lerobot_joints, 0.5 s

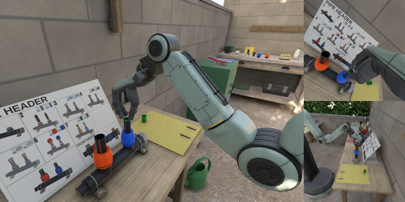R joints -4 24 106 5 -94 -6, 681 76 195, 0 0 -100, 98 21 0, 14, tips 20 39 149, 31 73 151, 9 73 150, -13 49 74. Torso joints 730. Base. Camera 287 359 475, 63 -65 -43, -71 -70 2
{"j1.pos": -3.6, "j2.pos": 24.1, "j3.pos": 106.1, "j4.pos": 5.2, "j5.pos": -93.6, "j6.pos": -6.4, "grip.pos": 12, "thumb_x.pos": 19.6, "thumb_y.pos": 39.5, "thumb_z.pos": 148.9, "index_x.pos": 31.0, "index_y.pos": 72.7, "index_z.pos": 150.6, "middle_x.pos": 8.6, "middle_y.pos": 72.8, "middle_z.pos": 149.8, "ring_x.pos": -13.3, "ring_y.pos": 49.2, "ring_z.pos": 74.3, "t1.pos": 730.2, "forward.pos": 0.0, "left.pos": 0.0, "turn_left.pos": 0.0}

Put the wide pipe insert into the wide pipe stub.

{"j1.pos": -0.6, "j2.pos": 26.8, "j3.pos": 103.8, "j4.pos": 6.6, "j5.pos": -94.0, "j6.pos": -8.0, "grip.pos": 38, "thumb_x.pos": 19.6, "thumb_y.pos": 24.6, "thumb_z.pos": 149.1, "index_x.pos": 30.4, "index_y.pos": 87.3, "index_z.pos": 149.6, "middle_x.pos": 8.1, "middle_y.pos": 86.1, "middle_z.pos": 149.7, "ring_x.pos": -13.3, "ring_y.pos": 48.3, "ring_z.pos": 79.5, "t1.pos": 730.3, "forward.pos": -0.1, "left.pos": 0.0, "turn_left.pos": 0.0}
